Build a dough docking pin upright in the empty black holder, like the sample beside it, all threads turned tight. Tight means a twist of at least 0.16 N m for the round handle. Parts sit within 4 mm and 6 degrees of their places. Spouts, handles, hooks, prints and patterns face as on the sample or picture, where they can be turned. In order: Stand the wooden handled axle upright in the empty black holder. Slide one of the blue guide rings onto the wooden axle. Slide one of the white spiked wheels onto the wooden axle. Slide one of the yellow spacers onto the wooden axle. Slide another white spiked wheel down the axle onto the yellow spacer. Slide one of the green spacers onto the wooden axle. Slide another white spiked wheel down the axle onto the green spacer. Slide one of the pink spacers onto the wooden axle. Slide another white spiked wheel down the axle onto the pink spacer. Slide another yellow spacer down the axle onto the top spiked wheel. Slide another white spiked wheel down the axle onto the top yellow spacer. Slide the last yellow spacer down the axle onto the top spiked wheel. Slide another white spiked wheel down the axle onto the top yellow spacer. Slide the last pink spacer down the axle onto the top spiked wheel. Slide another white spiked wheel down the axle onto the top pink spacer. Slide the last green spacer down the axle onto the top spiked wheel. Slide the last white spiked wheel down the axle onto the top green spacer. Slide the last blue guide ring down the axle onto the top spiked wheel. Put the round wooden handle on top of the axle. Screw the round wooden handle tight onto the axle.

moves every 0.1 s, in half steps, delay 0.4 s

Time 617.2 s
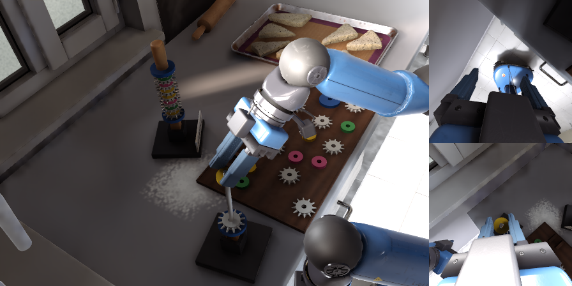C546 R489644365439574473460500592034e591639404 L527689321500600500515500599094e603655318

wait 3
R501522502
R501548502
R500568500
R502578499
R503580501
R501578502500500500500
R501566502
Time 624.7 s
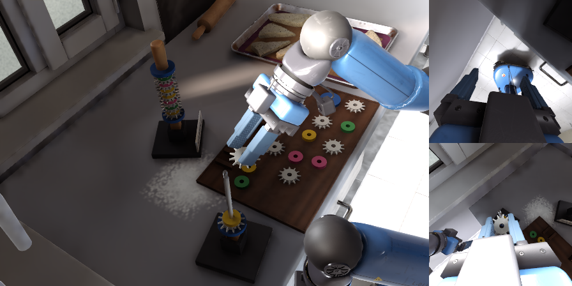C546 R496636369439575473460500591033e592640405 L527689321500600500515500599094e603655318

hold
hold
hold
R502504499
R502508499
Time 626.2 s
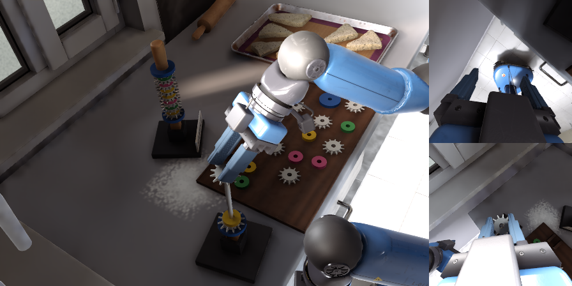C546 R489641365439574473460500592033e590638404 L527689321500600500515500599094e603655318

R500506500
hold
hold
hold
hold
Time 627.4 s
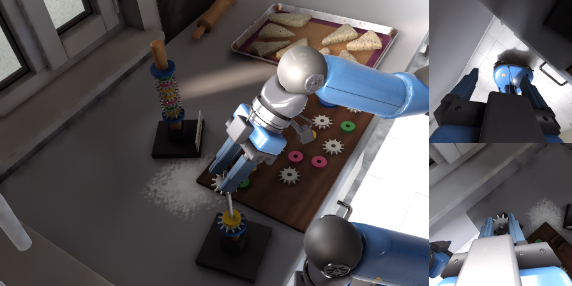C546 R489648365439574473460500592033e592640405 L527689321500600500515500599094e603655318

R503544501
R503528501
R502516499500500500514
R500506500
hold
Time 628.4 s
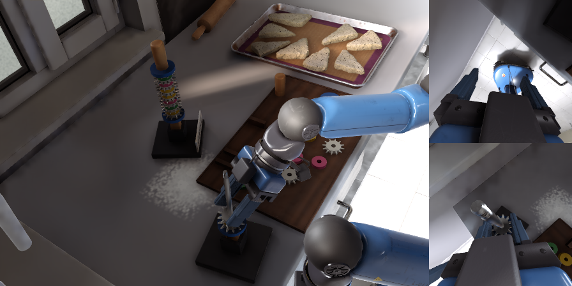C546 R489672365439574473460500592047e599645407 L527689321500600500515500599094e603655318

R546486538
R549508560
R530528575
R505542584
R490548585
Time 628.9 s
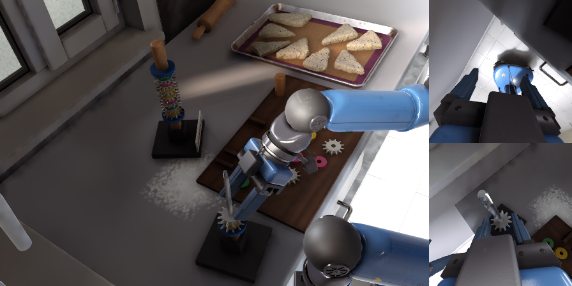C546 R493669368439574473460500592047e601646408 L527689321500600500515500599094e603655318

R487550585
R488552582
R488554577
R491556562
R495554544
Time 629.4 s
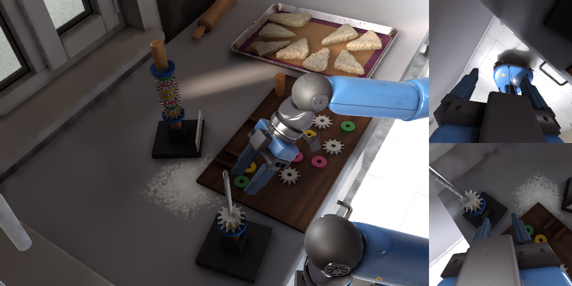C546 R497679390439574473460500591047e610652417 L527689322500600500515500599094e603655318

R499542523
R500526509
R500512500
R500504500
hold
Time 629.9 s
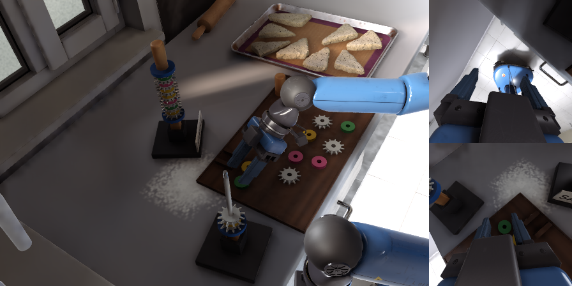C546 R495694407439574473460500591047e611652423 L527689322500600500515500599094e603655318

hold
R500512500
R501522497
R501522497
R500516500
R501508502
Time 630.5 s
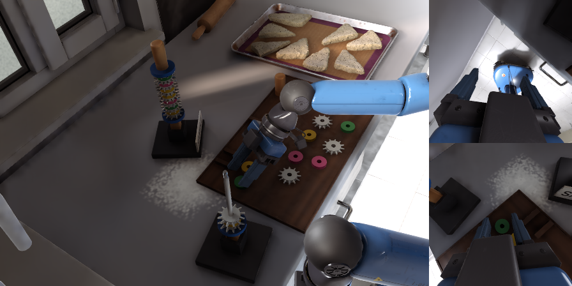C546 R495696407439574473460500592047e611652423 L527689321500600500515500599094e603655318

hold
hold
R500498500500500500460
R500500500500500500460
R500500500500500500460
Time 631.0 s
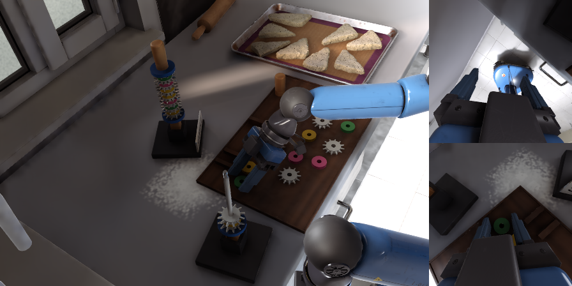C546 R495701407439574473460500591047e611652423 L527689321500600500515500599094e603655318

hold
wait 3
R500498500500500500460
hold
hold
hold
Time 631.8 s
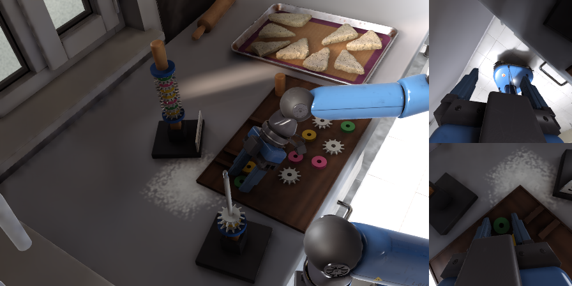C546 R495701407439574473460500592041e611652423 L527689321500600500515500599094e603655318

hold
R501476497
R500450496
R498430485
R497416470
R494410460
R493410454
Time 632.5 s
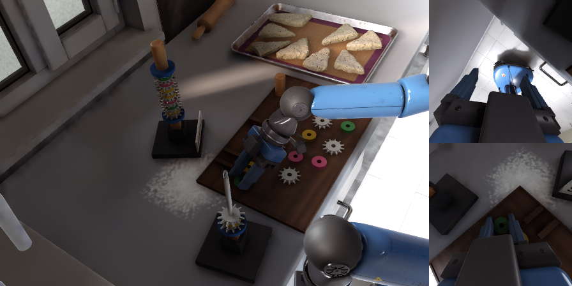C546 R495699407439574473460500592035e611652423 L527689321500600500515500599094e603655318

R493412454
R493412454
R492412452
R493412454
R494412453
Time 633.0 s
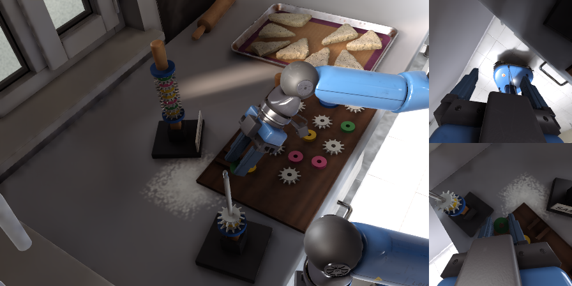C546 R494677399439574473460500592035e607651420 L527689321500600500515500599094e603655318

R493412451
R493416447
R491426443
R490454437
R491484434
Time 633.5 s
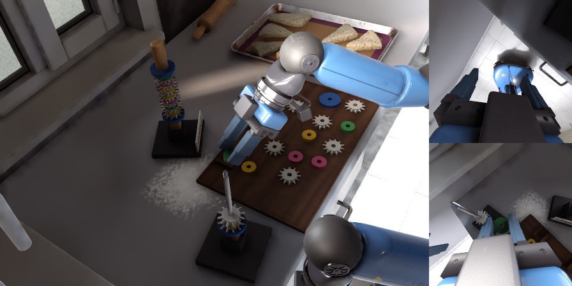C546 R492652385439574473460500592035e598645414 L527689322500600500515500599094e603655318

R493502451
R496506472
R500504488
hold
hold
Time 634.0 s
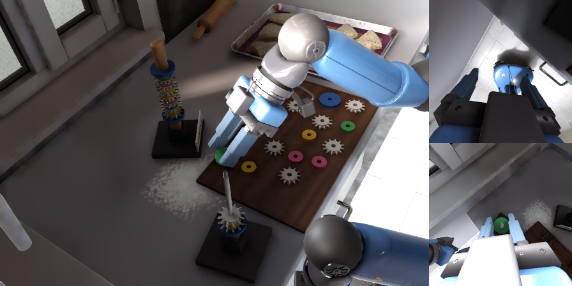C546 R489637369439575473460500592035e589637405 L527689321500600500515500599094e603655318

hold
R499500498
R499504498
R500508500
R501510502
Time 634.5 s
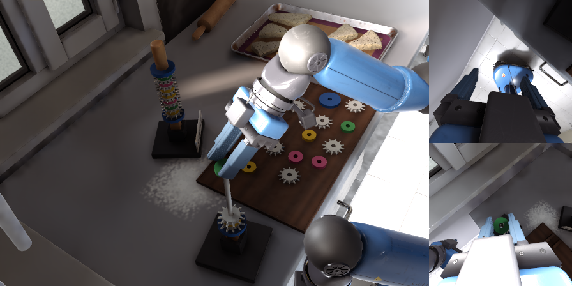C546 R489638365439574473460500592035e589637403 L527689322500600500515500599094e603655318

R501510502
R500512500
R500512500
R500510500
R500510500
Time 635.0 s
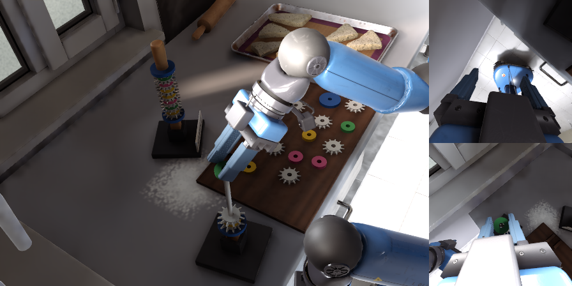C546 R489639365439574473460500592035e589637403 L527689321500600500515500599094e603655318

R500510500
R502510499
hold
hold
R500498500
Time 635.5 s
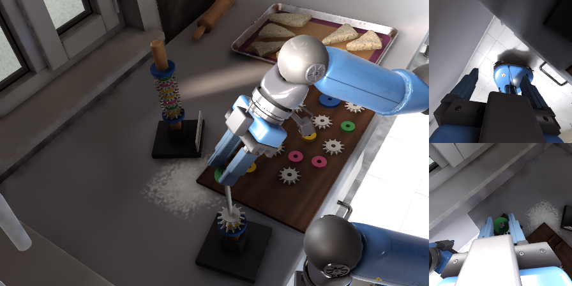C546 R489643365439574473460500592035e590638404 L527689321500600500515500599094e603655318

hold
R500502500
R501520502
R501540502
R500558500
R500570500
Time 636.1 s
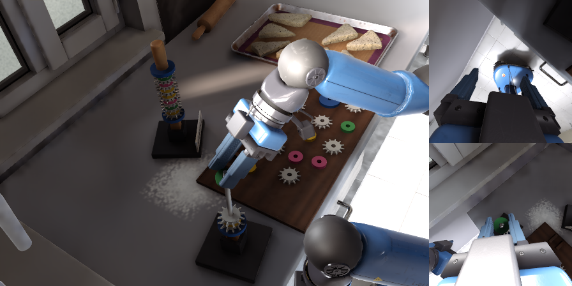C546 R489644365439574473460500592035e591639404 L527689321500600500515500599094e603655318

R500572500
R503570501
R503554501
R502538499
R500524500
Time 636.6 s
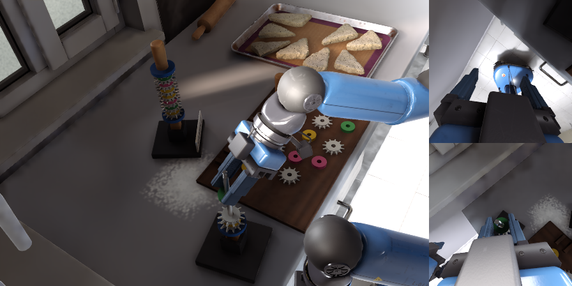C546 R489658365439574473460500591035e595642405 L527689321500600500515500599094e603655318

R500516500500500500513
hold
hold
hold
hold
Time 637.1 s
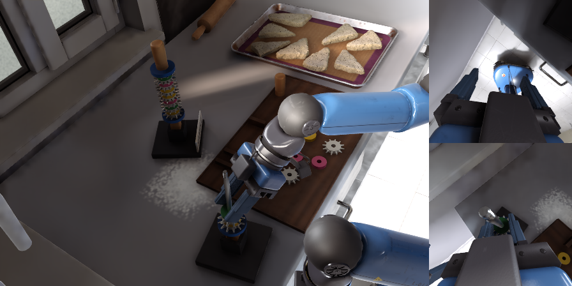C546 R489670365439574473460500592035e598644407 L527689321500600500515500599094e603655318

hold
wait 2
R515484506
R531472515
R552482533500498500500
R568500549500496500500
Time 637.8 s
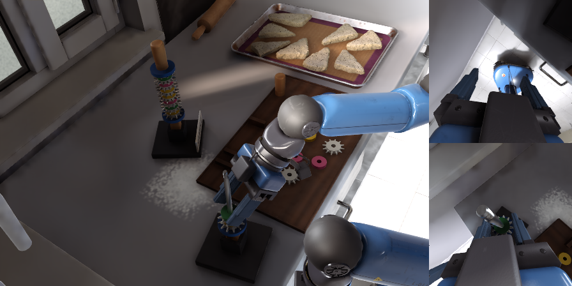C546 R489671365439574473460500592048e598644407 L527689321500600500515500599094e603655318

R566520562500492500500
R557532569500488500500
R549540571500488500500
R545544573500488500500
R545544573500486500500
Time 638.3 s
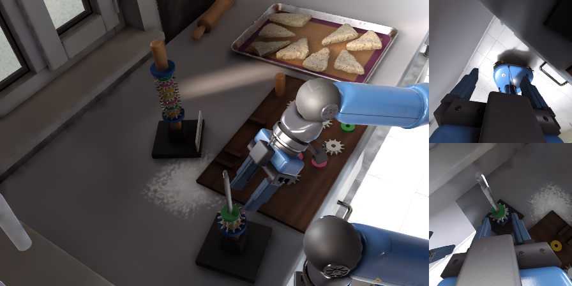C546 R499668372439574472458500591048e607650411 L527689321500600500515500599094e603655318

R544542572500486500500
R544544572500488500500
R542548568500490500500
R533552555502490499500
R523552538502492499500
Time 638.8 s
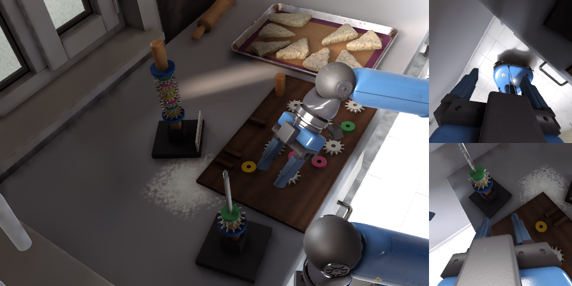C546 R513678392443574465448500585048e624656421 L527689321500600500515500599094e603655318

R512542518
R506528506
R501512502
hold
R500500500
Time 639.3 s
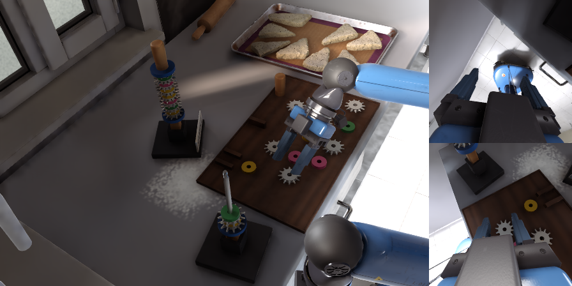C546 R523692408447574459439500579048e633658424 L527689322500600500515500599094e603655318

hold
R500502500
R500512500
R500522500
R500522500
R500516500
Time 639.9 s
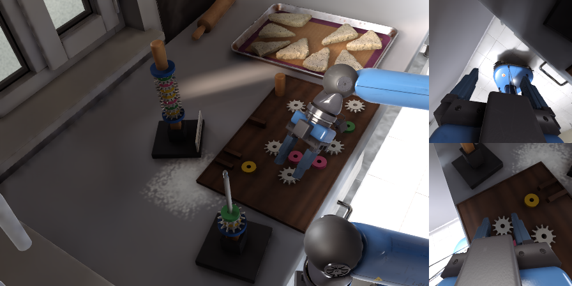C546 R524696409447574460439500579048e634658424 L527689321500600500515500599094e603655318

R500508500
hold
hold
R500500500500500500460
R500500500500500500460
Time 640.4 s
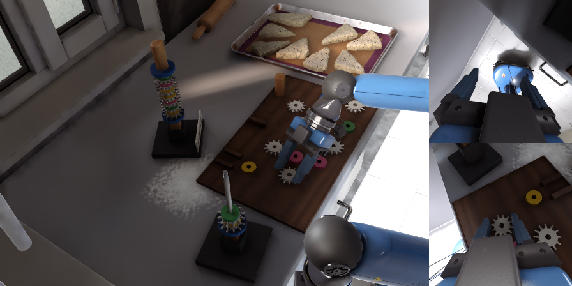C546 R524700409447574460439500579048e635658424 L527689321500600500515500599094e603655318

R500498500500500500460
R500498500500500500460
R500500500500500500466
hold
hold
hold
